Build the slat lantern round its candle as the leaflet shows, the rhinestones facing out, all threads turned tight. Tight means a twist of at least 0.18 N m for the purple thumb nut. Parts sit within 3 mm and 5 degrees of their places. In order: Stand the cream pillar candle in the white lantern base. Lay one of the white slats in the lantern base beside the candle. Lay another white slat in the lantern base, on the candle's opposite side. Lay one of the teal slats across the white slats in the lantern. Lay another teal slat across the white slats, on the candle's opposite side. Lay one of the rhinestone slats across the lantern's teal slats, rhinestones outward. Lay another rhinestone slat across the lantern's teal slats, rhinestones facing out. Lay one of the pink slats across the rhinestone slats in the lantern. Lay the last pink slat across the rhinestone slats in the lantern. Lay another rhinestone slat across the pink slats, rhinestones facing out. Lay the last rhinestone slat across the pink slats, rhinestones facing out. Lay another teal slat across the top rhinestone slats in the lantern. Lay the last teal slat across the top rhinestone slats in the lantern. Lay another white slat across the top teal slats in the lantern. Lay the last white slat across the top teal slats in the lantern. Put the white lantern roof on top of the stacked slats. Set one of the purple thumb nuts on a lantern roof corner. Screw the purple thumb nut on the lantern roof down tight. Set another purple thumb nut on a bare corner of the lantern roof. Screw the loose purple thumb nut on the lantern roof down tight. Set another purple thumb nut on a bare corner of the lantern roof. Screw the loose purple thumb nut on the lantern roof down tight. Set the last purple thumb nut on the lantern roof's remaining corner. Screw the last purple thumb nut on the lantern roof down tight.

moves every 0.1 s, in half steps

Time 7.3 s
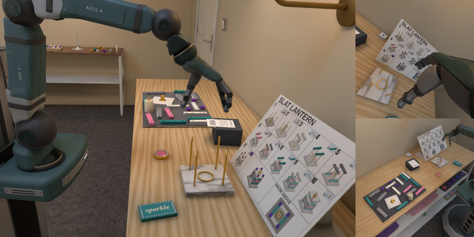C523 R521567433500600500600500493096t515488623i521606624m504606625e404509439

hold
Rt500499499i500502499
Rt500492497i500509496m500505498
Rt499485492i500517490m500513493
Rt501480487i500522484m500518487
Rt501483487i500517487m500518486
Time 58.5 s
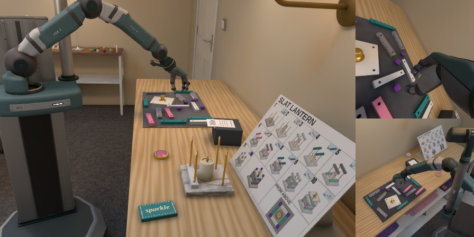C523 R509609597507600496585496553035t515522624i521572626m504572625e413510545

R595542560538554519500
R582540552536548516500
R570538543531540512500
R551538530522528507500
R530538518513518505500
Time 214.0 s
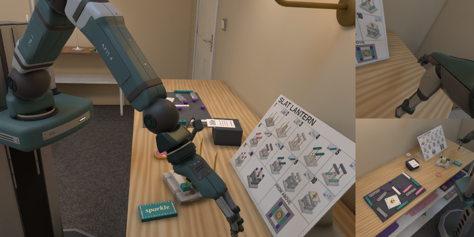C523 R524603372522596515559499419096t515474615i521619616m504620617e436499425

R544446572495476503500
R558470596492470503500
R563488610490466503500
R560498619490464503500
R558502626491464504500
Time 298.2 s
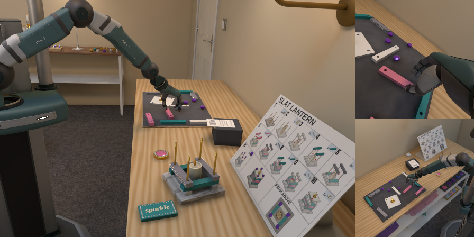C523 R497621568495597522597499525035t515522625i521572625m504572625e414515511

R500522500
R500544500499498498500
R500546500
R499534498
R499518498
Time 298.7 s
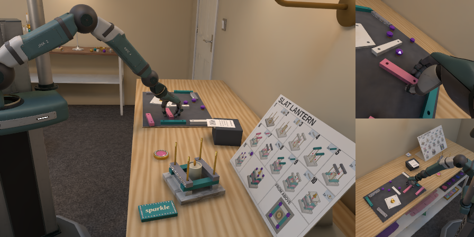C523 R497630568495598521597499526035t515522625i521572625m504572625e416520512

hold
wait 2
Rt500506500i500496500m500495500
hold
Rt500506500i500496500m500495500
Rt500505500i500496500m500495500
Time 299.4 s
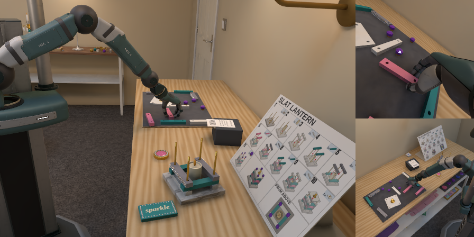C523 R497630568495598522597499526025t515527625i521568625m504567625e417520512

Rt500505500i500496500m500495500
Rt500505500i500496500m500495500
Rt500500499i500496501m501500500
Ri500498500
Rt501509498i500497499m500496499
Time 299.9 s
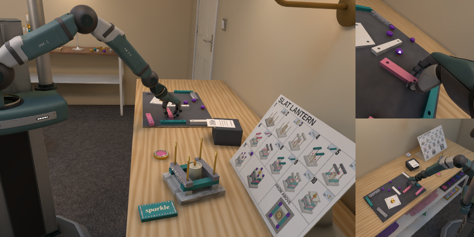C523 R497630568495598522597499526020t515529624i521564626m504564626e417520512

Rt501517496i500493497m500494498
Rt502521494i500490496m500492497
hold
Ri499489497
hold
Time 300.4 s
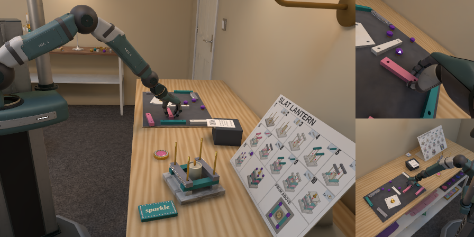C523 R497630568495598522597499526016t516532624i521564625m504563626e417520512

hold
R503474490500502500500
R509450479500504500500
R520442452500510500500
R530448422500514500500
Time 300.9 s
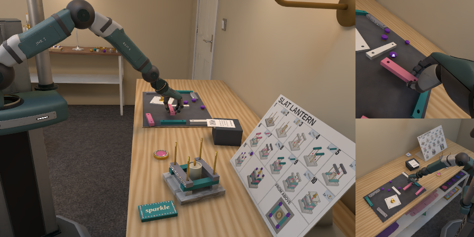C523 R499622563496597522597499522016t516532624i520564625m504563626e415515509

R540452398500518500500
R541456385500520500500
R537456380500522500500
R533456378500522500500
R529456376500520500500
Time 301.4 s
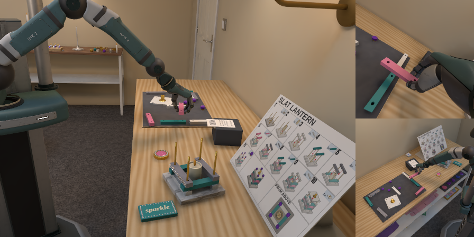C523 R509610533501597523600499504016t516532624i520564625m504563626e414506495

R524456375498520501500t500518494i500489496
R518456374498522501500
R514456372500522500500
R510456373500522500500
R504456374500522500500
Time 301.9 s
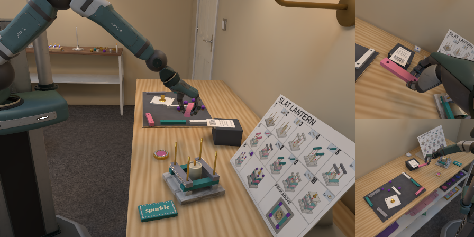C523 R514598500505597522599499483016t515532624i521563625m504563626e410499481

R497458379500520500500
R494460389498518501500
R492466403498516501500
R494472419500514500500
R495484452
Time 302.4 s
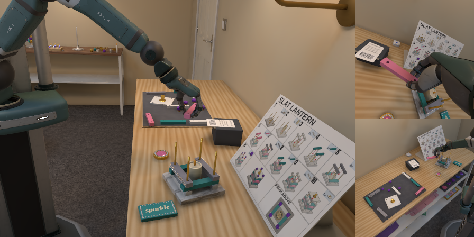C523 R513588473508597521594499467016t515532624i521563625m504563626e404494472

R499494481
hold
R499500498500500500500
B500500499
R500500500 B502500493
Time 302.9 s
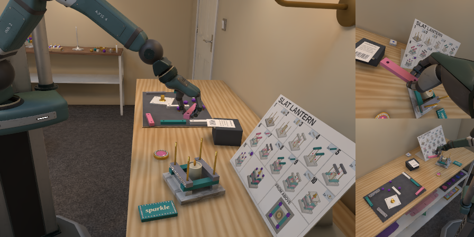C523 R513587471509597521594499466016t515532624i521563625m504563626e403493471

B504500482
B507500469
R499500496 B510500457
B512499446
B514499437
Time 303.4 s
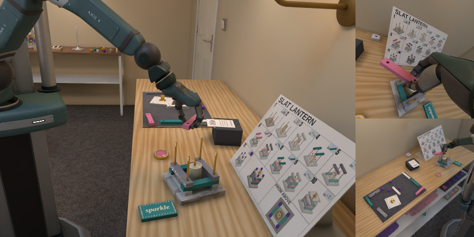C523 R512587445511598519589499454016t515532624i521563625m504563626e403494460

B515499431
R499498498 B517499427
B517499425
R499500498 B517499425
B516499427
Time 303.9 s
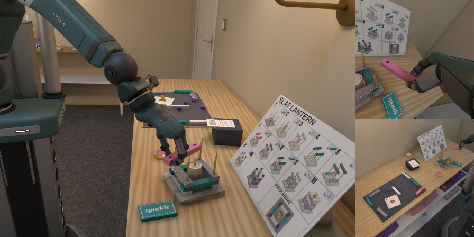C523 R498587393516598516573499432016t515532624i521563625m504563626e398494437

B515499431
B514499438
B512499447
B510499458
R500498503 B507500470
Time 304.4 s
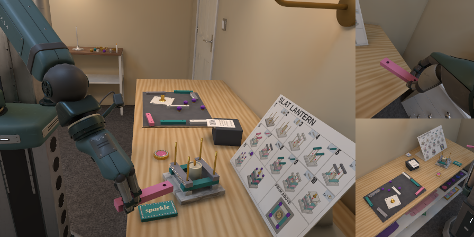C523 R478587355519597512556499417016t515532624i521563625m504563626e389494420

B504500483
R501500502 B500500494
R502500503 B495500499
B488500500
B481500499
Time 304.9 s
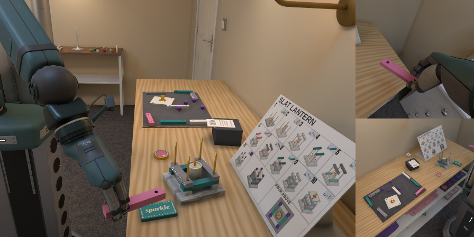C523 R475588353519597511554499416016t515532624i521563625m504563626e388494420

R498498501 B474500498
B467500498
B461500498
B456500498
B451500498
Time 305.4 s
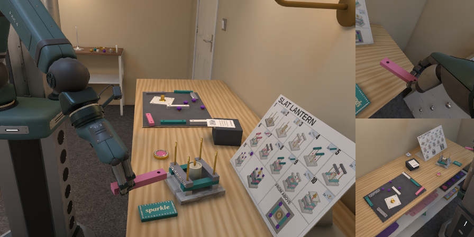C523 R475587372519597511554499416016t515532624i521563625m504563626e389494439

B446500498
B441500499
Rt501518494m500491496 B437500499
B434500499
B431500499
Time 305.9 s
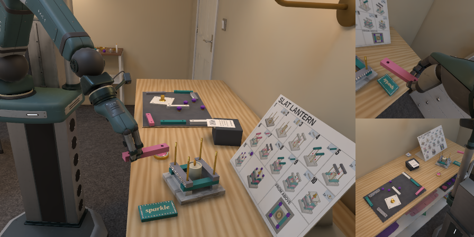C523 R476587404519597511553499415016t515532624i521563625m504563625e389494471

B429500499
B428500499
B427500499
B427500499
B428500499
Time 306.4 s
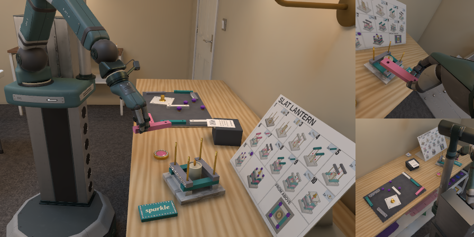C523 R476587443519597511553499415016t515532624i521563625m504563625e390494510

B430500499
B432500499
B435500499
B438500499
B442500499
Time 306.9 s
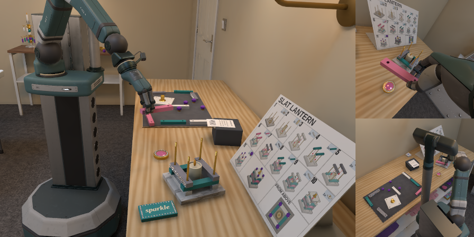C523 R477587479519597511553499415016t515532624i521563625m504563625e391494546

B446500499
B451500500
B457500500
B463500500
B469500499
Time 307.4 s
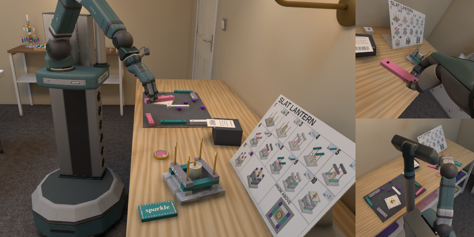C523 R478587504520597511553499415016t515532624i521563625m504563625e392494572

B476500499
B483500500
B490500501
hold
B502500508
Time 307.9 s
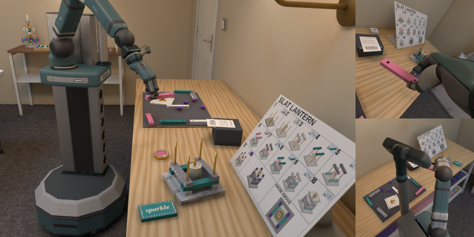C523 R478587512520597511553499415016t515532624i521563625m504563625e392494580

B507500519
R501500502 B512500532
B517501543
B521501553
R502500499 B524501561
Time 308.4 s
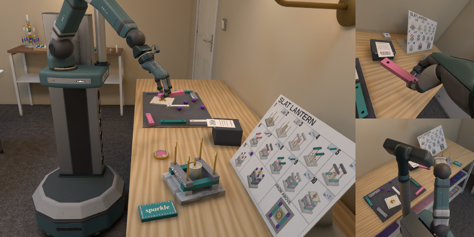C523 R492587521518597513563499422016t515532624i521563625m504563625e398494578

R503500500 B526502567
B529502574
B531502576
B531502578
B531503578
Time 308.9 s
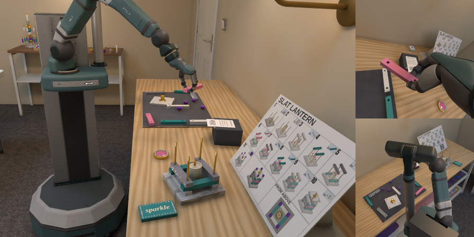C523 R518587546514597518581499442016t515532624i521563625m504563625e412494576

R500498503 B530503576
B528502570
B526502563
B523502557
B520501548
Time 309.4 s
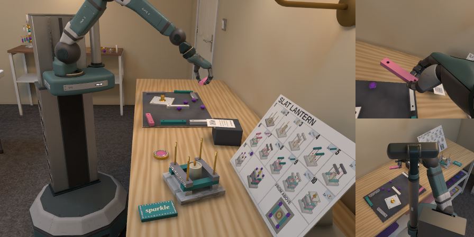C523 R535587576509597521594499465016t515532624i521563625m504563625e425494577

B515501537
R499500498 B511501526
B506501515
R499500498
hold
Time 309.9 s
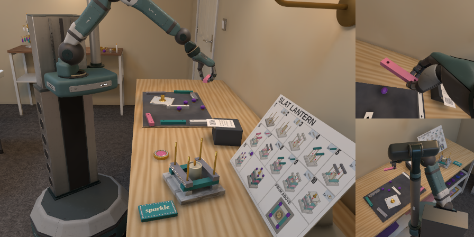C523 R539587586507597521596499473016t515532624i521563625m504563625e429494578

hold
hold
hold
R502476489500502500500 B500500500
R505458472500504500500
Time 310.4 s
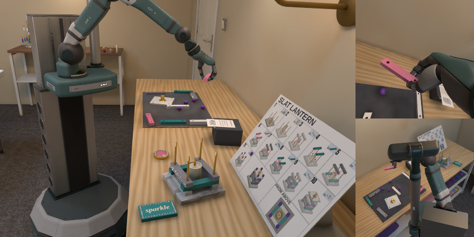C523 R539584584507597521596499472016t515532624i521563625m504563625e429493578

R509466437500510500500
R515484404500516500500
R516500381500520500500
R513506370500522500500
R505510366500522500500
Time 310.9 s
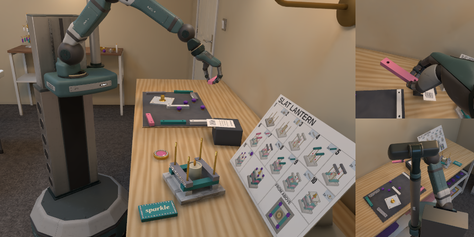C523 R543582557510598520590499456016t515532624i521563625m504563625e430495570

R500510362500522500500
R495510361500522500500
R489508363500522500500
R481510363500522500500
R475510365498520501500
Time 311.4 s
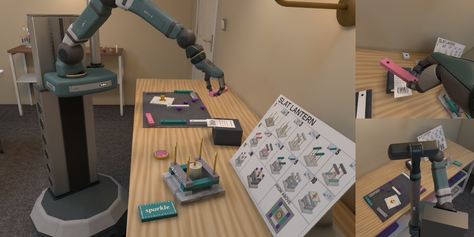C523 R540585521513598517579500439016t515532624i521563625m504563625e433499558

R470508364498520501500
R465508365499522498500
R459508370499522498500
R453510372500520500500
R448508372498520501500
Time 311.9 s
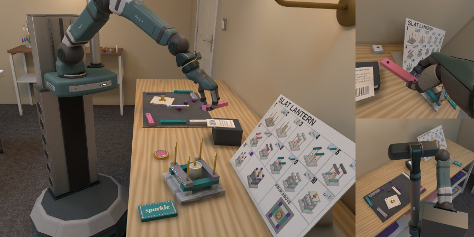C523 R530587486516598514565500424016t515532624i521563625m504563625e432504545

R445510375500520500500
R440508378500520500500
R434508383500520500500
R434506390500518500500
R436508400500516500500
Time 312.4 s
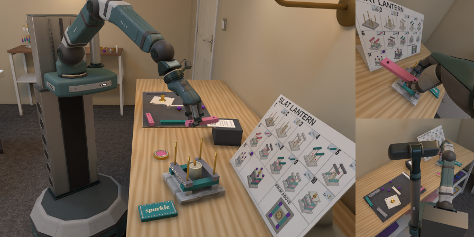C523 R514589455518598511550500414016t515532624i521563625m504563625e428510532

R444510417499514498500
R450514433499512498500
R465520454500508500500
R479528473500504500500
R492520489
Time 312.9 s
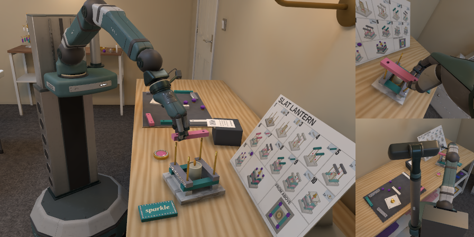C523 R505595442519598509543500410016t515532624i521563625m504563625e425514525

hold
R497500500500500500500
Rt500518494i499489496
hold
hold
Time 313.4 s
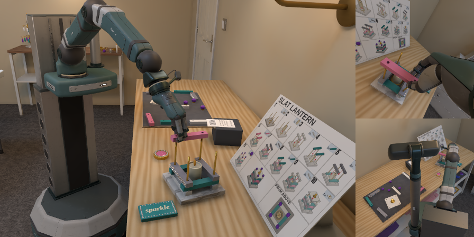C523 R505595441519598509543500410016t514531624i520563625m504563625e425514524

hold
hold
hold
R501500502498498501500
R501500502500496503500
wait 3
R499500498
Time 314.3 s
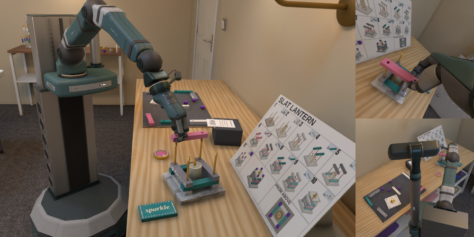C523 R505595442517598509544500410016t514531624i520563625m503563625e425515524

R500502497499500498500
R502506499
R500510500
R498512501
R500512500
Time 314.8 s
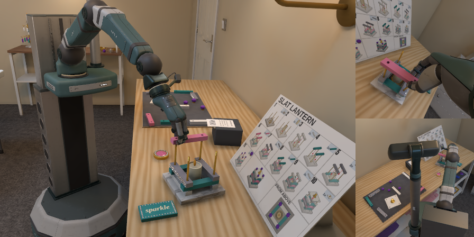C523 R505597441518598508544500410016t514531624i520563625m503563625e425515524

R500508500
hold
hold
hold
R500512500
R500522500
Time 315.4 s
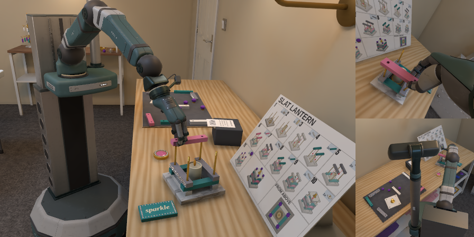C523 R505599441518598508544499410016t514531624i520563625m503563625e426516524

R500528500
R500528500
R500528500
R500526500
R498516501
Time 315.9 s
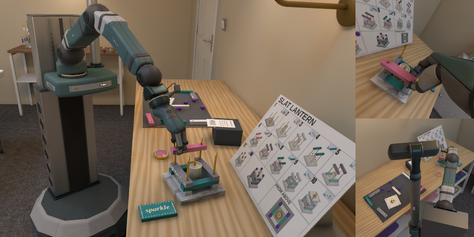C523 R505606441518598508544500410016t514531624i520563625m503563625e427519522

hold
hold
R500500500
R500502500
R502512499
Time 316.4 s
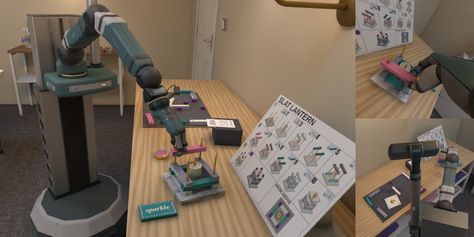C523 R505607442518598508544500410016t514531624i520563625m503563625e427519522

R500524497
R499530498
R498528501
R500528500
R500524500
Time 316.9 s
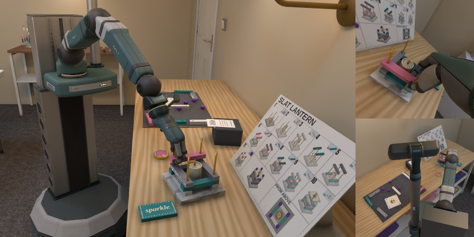C523 R505615441518598508544500410016t514531624i520563625m504563625e428523520

R500514500
hold
R500500500
hold
Rt500514496i500492498m501494498
Rt500505499i500497499m500498499
Rt500499500i500501500m500501500
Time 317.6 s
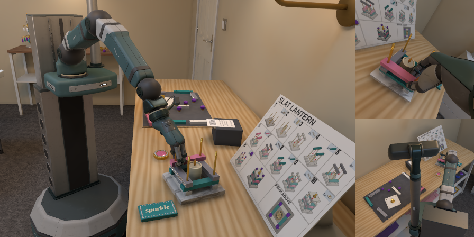C523 R505616441518598508544500410018t514530625i520564625m504563625e429524520

Rt500497500i500503500m500503500
Rt500495500i500505500m500505500
Rt500491499i500509500m500508499
Rt501493500i501506501m500506500
Rt501496500i501502501
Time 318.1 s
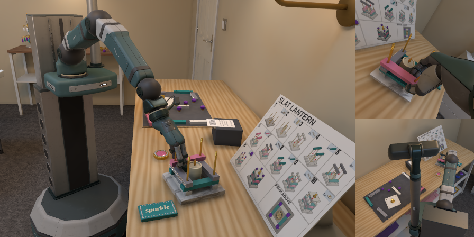C523 R505616441518598508544500410035t515522624i521572625m504571625e429524520

Ri501500500
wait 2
Rt500501500
hold
R500496500
R500470500
R500438500
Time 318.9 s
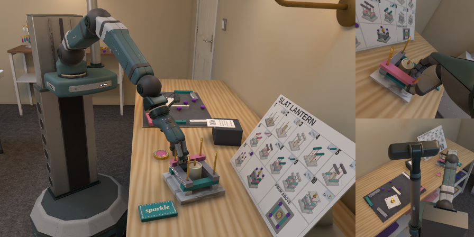C523 R505612441518598508544500410035t515522625i521572625m504572625e428523521

R498410504
R496400515501498502500
R489428557501494502500
R482468599500492500500
R479506623500490500500
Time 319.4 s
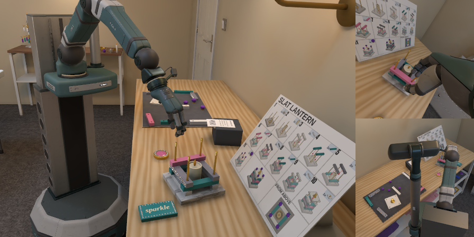C523 R502595456518598509548499412035t515522625i521572625m504572625e422506530

R480530627501488502500
R480542627501486502500
R478542628501486502500
R481540624501486502500
R482536616501486502500
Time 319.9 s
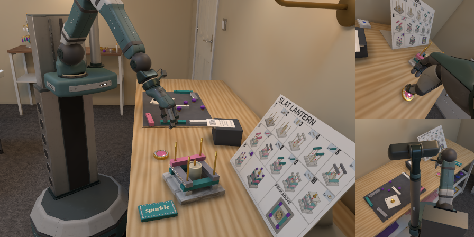C523 R496605489516598511559500419035t515522625i521572625m504572625e418495544

R485532599501486502500
R488526583500488500500
R494516551
hold
hold
